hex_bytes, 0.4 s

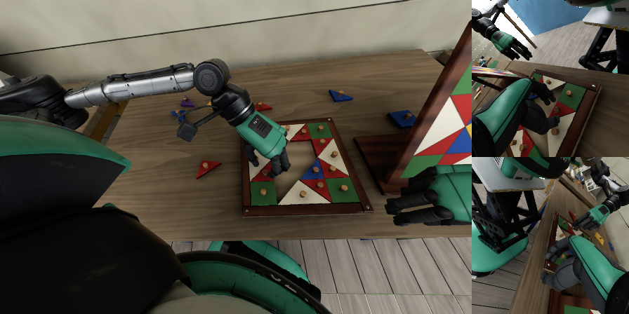R 275 315 51, 0 100 0, -99 0 17, 29, tips 15 25 124, 24 68 125, 6 69 125, -10 41 66, -22 39 60. L 32 339 177, 4 100 -4, -83 6 56, 29, tips 15 -25 124, 24 -68 125, 6 -69 125, -10 -41 61, -22 -40 54. Base. Head 30 48. Camera 402, -9 85 52, 99 11 0

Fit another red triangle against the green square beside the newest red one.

7E388E81181B7FB81CB3580080080080080080080080080080080080080080080062CA5F7337E27CC35FB2E7FF7D68018008198008008118008027FB8277F97F5826800800800800800
